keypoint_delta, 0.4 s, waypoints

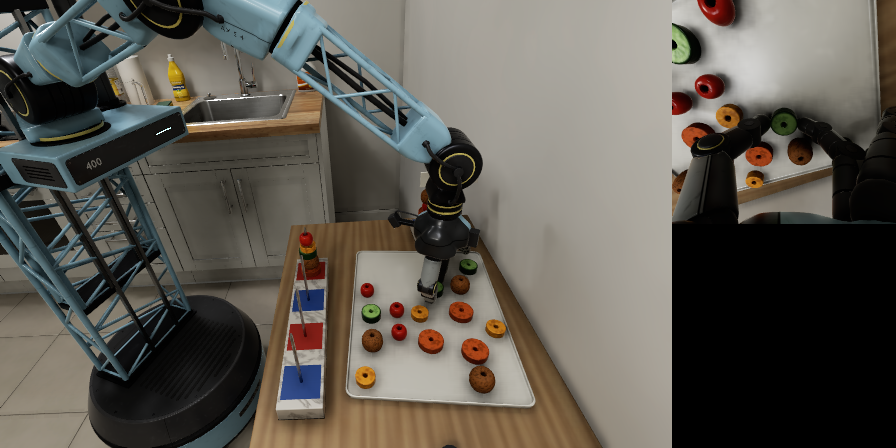R 167 518 525, 0 100 0, 50 0 86, 36, tips 0 -30 176, 30 124 157, 0 28 178, -30 124 157. Camera 546, -4 56 83, 100 7 0

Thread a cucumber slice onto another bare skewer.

R485465498508500515491500485t500507498i500488510m500488497r500487510
